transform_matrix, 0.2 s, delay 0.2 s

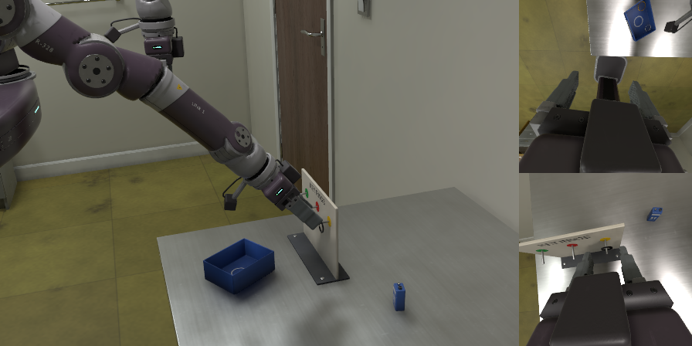R 657 -31 143, 64 12 -76, 17 -98 0, 50. L 395 123 360, 0 0 -100, 0 -100 0, 94. Camera 509 -1079 690, 5 92 -39, 100 -8 -6
right matrix: 0.752 0.173 0.636 0.657 0.129 -0.985 0.115 -0.031 0.646 -0.005 -0.763 0.143; gripper: 0.050
left matrix: 1.000 -0.001 -0.001 0.395 -0.001 -1.000 0.000 0.123 -0.001 0.000 -1.000 0.360; gripper: 0.094

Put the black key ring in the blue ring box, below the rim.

right matrix: 0.749 0.173 0.639 0.676 0.129 -0.985 0.115 -0.030 0.650 -0.004 -0.760 0.114; gripper: 0.010
left matrix: 1.000 -0.001 -0.001 0.396 -0.001 -1.000 0.000 0.123 -0.001 0.000 -1.000 0.360
